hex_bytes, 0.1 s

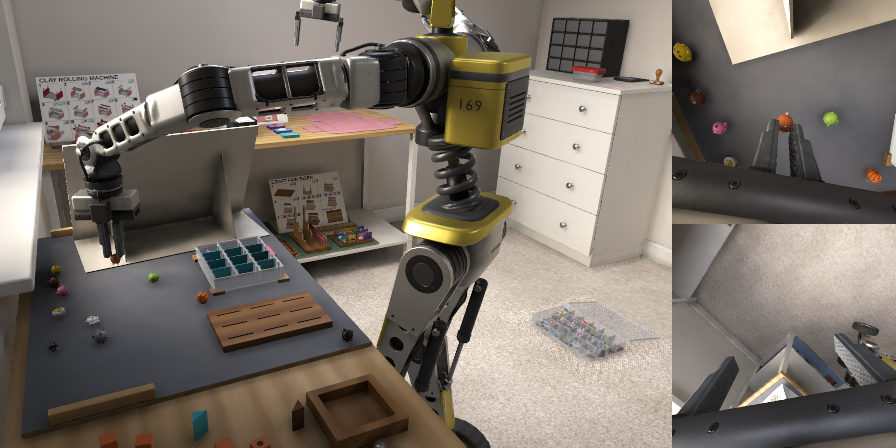R -57 129 1760, -12 99 8, 98 13 -13, 110. L -437 468 1018, -1 100 0, 100 1 5, 13. Base. Camera 551, 0 37 93, 100 -1 0

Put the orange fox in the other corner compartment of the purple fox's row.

8008008008008008000007C88E48058018195FCE9A800800800
